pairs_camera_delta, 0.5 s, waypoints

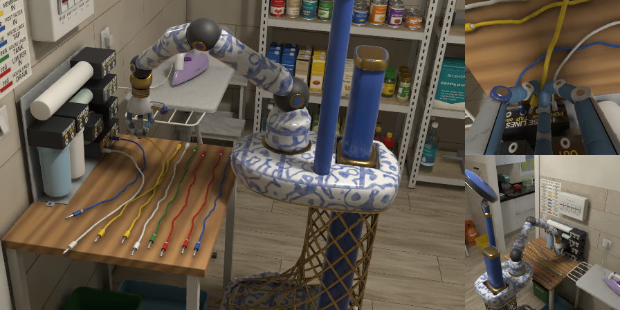R -321 -73 2102, -10 86 50, -78 25 -58, 3, tips 0 -13 146, 9 5 145, -2 5 142. Base. Camera 1075, 4 -88 -48

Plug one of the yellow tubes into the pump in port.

position x=-31 y=+2 z=-62 rotation rx=+2.8 ry=-23.6 rz=-11.1 grip=-3 thumb thumb_x=+0 thumb_y=+10 thumb_z=-5 index index_x=-9 index_y=-5 index_z=-5 middle middle_x=+2 middle_y=-5 middle_z=-1
